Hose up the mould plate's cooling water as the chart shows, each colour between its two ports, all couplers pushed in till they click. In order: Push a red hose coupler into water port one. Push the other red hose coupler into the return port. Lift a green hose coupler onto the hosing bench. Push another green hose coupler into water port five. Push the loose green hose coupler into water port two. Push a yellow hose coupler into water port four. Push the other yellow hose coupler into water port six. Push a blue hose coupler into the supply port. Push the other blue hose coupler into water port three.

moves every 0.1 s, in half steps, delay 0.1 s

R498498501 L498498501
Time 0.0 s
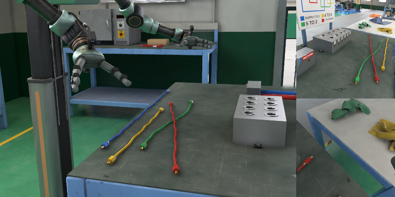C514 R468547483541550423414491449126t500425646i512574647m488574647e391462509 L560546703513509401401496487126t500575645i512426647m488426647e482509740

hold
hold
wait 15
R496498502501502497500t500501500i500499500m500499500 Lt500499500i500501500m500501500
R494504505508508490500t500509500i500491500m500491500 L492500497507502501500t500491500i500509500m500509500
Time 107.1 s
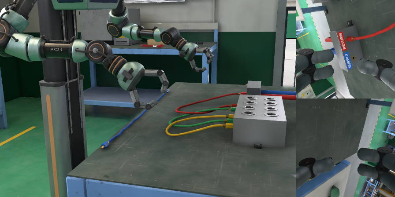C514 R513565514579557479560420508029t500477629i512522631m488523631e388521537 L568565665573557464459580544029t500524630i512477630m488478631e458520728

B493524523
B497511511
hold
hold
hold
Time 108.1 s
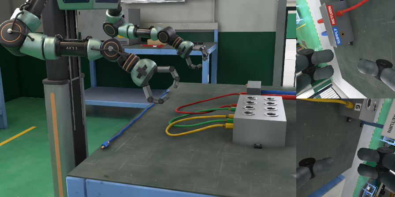C514 R518565524580557483559420510029t500477629i512522631m488523631e393521541 L567565677575557467458580543029t500524630i512477630m488478631e455520735

hold
R470506500506502512500 L477506516503496514500
R440512502514506527500 L454514537505494531500
R411520503521510541500 L431520558508490545500
R395526503524514551500 L420524567512486553500
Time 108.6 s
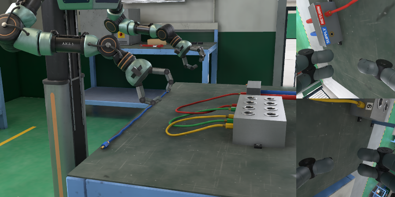C514 R508568523569571485572430501029t500477629i512522631m488523631e389512532 L559568683564571472442569543029t500524630i512477630m488478631e458512745

R386528501525516557500 L412528573514484558500
R386532498524518555500 L413530572517484559500
R391540498521518554500 L419538569518482556500
R394550499520518555500 L421550568517482554500
R403566501516516548500 L429568562516482548500
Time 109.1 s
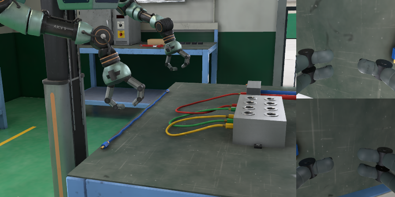C514 R478579523526596494594473479029t500477629i512522631m488523631e389495516 L536578701525596490411527537029t500524630i512477630m488477631e468493759

R417580500512514541500 L437578553517486541500
R435576505510510533500 L450574537512490532500
R454560503508508523500 L462560527509494522500
R478534500504504512500 L481532512506496511500
L493512504
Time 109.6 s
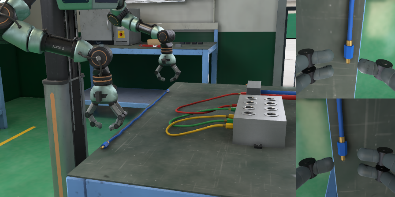C514 R463595523501600501595499469029t500477629i512522631m488523631e388510529 L524595710500600500405500531029t500524630i512477630m488477631e460509748

R500500500
hold
R498502501 L500502500
R500520500498500501500 L499524503
R501542502 L498548505
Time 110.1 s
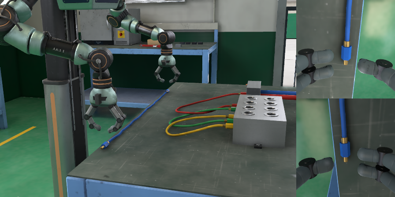C514 R463597523500600500595500469029t500477629i512522631m488523631e389511531 L524597710500600500405500531029t500524630i512477630m488477631e459510747

R500552504 L499556503
R499546503 L498548501
R500536500 L500536500
R500524500t500504500i500496500m500496500 L500524500t500495500i500504500m500504500
R500516500t500505500i500495500m500495500 L500516500t500494500i500505500m500505500
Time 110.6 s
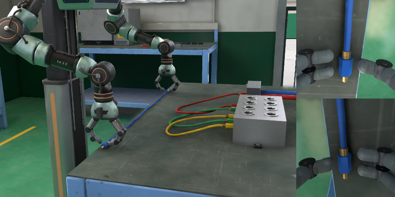C514 R463608523500600500595500469028t500477629i512522631m488522631e392519540 L524608711500600500405500531028t500523630i512478630m488478630e456518738

R497510499i500495500m500495500 L498510501m500505500
R498506501t500503500i500495500m500495500 L498504501t500497500i500505500m500505500
R498502501t500502500i500495500m500495500 Lt500498500i500505500m500505500
Rt500502500i500495500m500495500 Lt500498500i500505500m500505500
Rt500503500i500495500m500495500 L500502500t500501500i500505500m500501500
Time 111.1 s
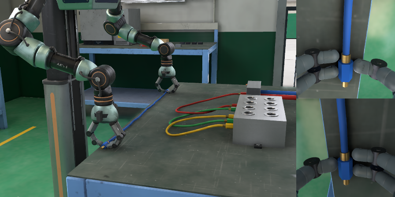C514 R463609523500600500595500470016t500482629i512514631m488515631e392520541 L523609711500600500405500531015t500517629i512485630m488485631e456519737

Rt500498500i500495500m500500499 Lt500502500i500505500m500499500
Rt500499500i500499500m500499500 Li500505500
Rt500505498i500497498m500496498 Li500505500
Rt500510495i500495496m500492496 Li500505500
Rt500510495 Li500505500
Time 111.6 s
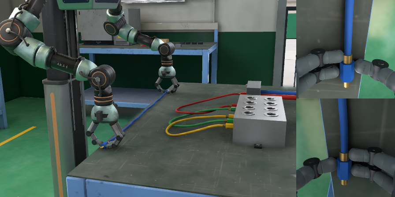C514 R463609523500600500595500470012t500483629i512511630m488513630e392520541 L524609711500600500405500531015t500519629i512491630m488484630e456519737

R500498500t500509495i500493496m500492496 L496500502i500505500
R501490502i500493497 L496494502i500505500
R502482504m500492497 L497484499i500505500
R500470504t500509495m500491496 L498472496i500506499
R501460506t500510495i500493497 L497458495t500496499i500502498
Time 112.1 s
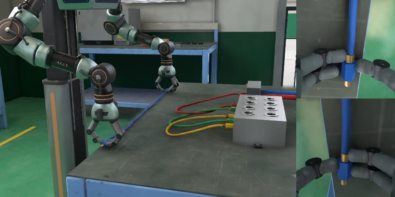C514 R463606524500600500595500469010t500484629i512509629m488512630e391519539 L523607710500600500405500531015t500521630i512494632m488484630e456517739

R502438508m500491496 L495436491t500491497i500505496m500504498
R504418512t500511494 L494414488t500486494i500509494m500508497
R502418512i500493497m500490496 L496414488t500485492i500512492m500510495
R503432510t500513493i500492496m500489496 L495430491t500487493i500512493m500509496
R503458505t500513492i500491495m500489495 L497458495
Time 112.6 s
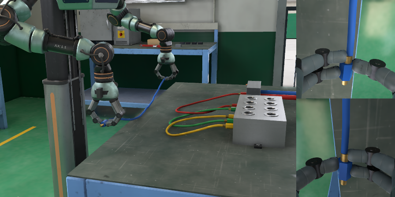C514 R464588526500600499595500469009t500484630i512509629m488512630e388507527 L522588708501600500405500531008t500516629i512495631m488487629e461504752

Rm500489495 Lt500490495i500509495m500507497
Rt500513492m500488495 Lt500493496i500507496m500505498
Lt500495498i500505498m500503500
Lt500496498
Li500505498
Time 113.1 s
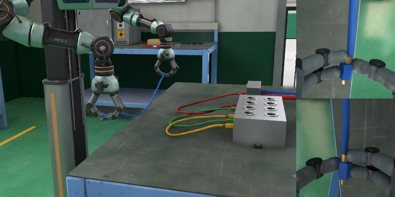C514 R464586526500600500595500469008t500484630i512508629m488512630e388506525 L522586707500600500405500531009t500516630i512495632m488486631e463502754

hold
R499500498
hold
hold
hold
hold
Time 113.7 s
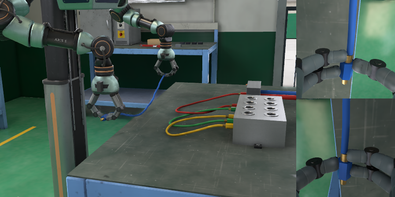C514 R464586526500600500595500469008t500484630i512508629m488512630e388506525 L522586707500600500405500531009t500517630i512495632m488486631e463502754

hold
hold
hold
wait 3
B502501500
B512504500
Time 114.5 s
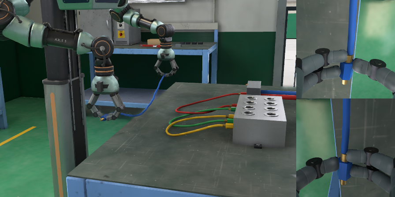C514 R465586526500600500595500470008t500484630i512507629m488511630e388506525 L523586707500600500405500531009t500517630i512495632m488486631e463502754

B527510500
B542515500
R516502501501500502500 B549518499
B550518499
B545516500
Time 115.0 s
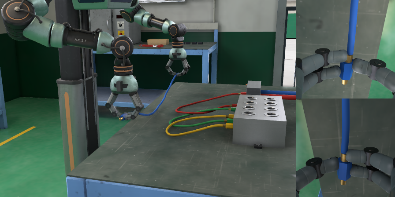C514 R487587527500600500595500469008t500484630i512507629m488511630e409506526 L545586708500600500405500531009t500517630i512495632m488486631e484502754

B533512500
B516506500
R484496499
hold
hold
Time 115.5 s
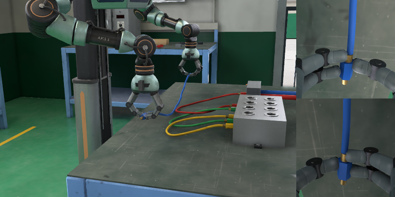C514 R494586527500600500595500469008t500484630i512507628m488511630e418505526 L553586709500600500405500531009t500517630i512495632m488486631e494501755

hold
hold
hold
hold
hold
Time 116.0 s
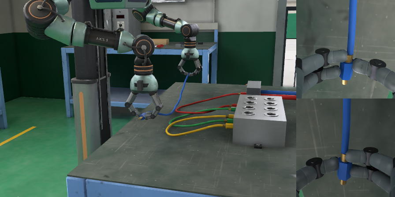C514 R495587527500600500595500469008t500484630i512507628m488511630e419506526 L554586708500600500405500531009t500516630i512495632m488486631e494502755

hold
hold
hold
hold
hold
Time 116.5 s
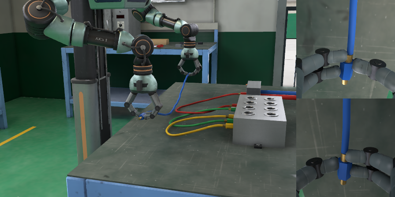C514 R495587527500600500595500469008t500484630i512507628m488511630e419506526 L553586708500600500405500531009t500516630i512495632m488486631e494502755

hold
hold
R511498503500488500500 L514498484500516500500
R526498507500476500500 L533500467499534498500
R540498511500466500500 L550502449499550498500
R548498513500458500500 L561502439501562497500
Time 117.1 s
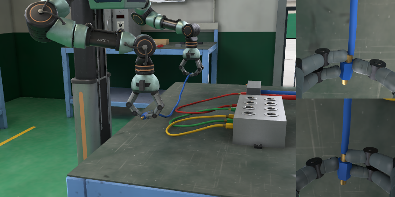C514 R498586528500600500598500480008t500484630i512507628m488511630e422512531 L557586704501600500411501545009t500516630i512495632m488486631e493513745

R553498515500454500500 L565500430501568497500
R553500515500454500500 L563500431501568497500
R550500514500454500500 L562502434501566497500
R551498516500452500500 L564502433501568497500
R551496516500452500500 L564500433503568496500
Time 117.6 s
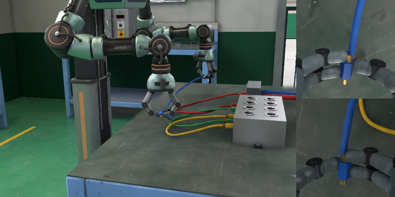C514 R510586532500600500599500516008t500484630i512507628m488511630e432525542 L573587689502600499446502584009t500516630i512495632m488486631e499530722

R551496516499454498500 L563500435502568495500
R550498514497454499500 L563502435502568495500
R549498515497454499500 L565506434502566495500
R549498515500454500500 L568526440503556496500
R549498515500456500500 L570546448501546497500
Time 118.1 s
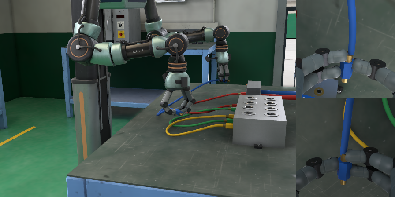C514 R525586536500600500581500558008t500484630i512507628m488511630e449534556 L592588670505600498508501600008t500516630i512495632m488487631e516535694

R538496512500466500500 L554550465501526497500
R523496509500478500500 L532538483
R509496504 L512520496
R499498503499496498500 L500504500499500498500
Li500506497
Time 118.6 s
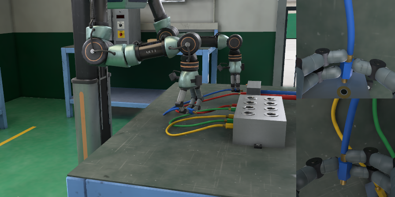C514 R533586538500600500566500575008t500484630i512507628m488511630e456536560 L603598664505600498524500597008t500516630i512495632m488487631e523533687

hold
L501498502
L509498500497498495500
L519498497497498490500
L519498497498498492500
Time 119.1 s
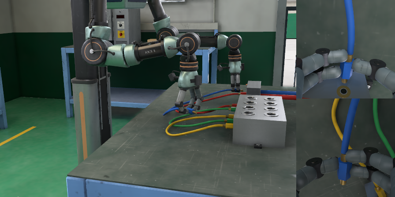C514 R533586538500600500566500575008t500484630i512507628m488511630e456536560 L604598664508600497523501597008t500516630i512495632m488487631e523533688

L515496494
L513498495499500498500
L513498495
L513498495
L513498495
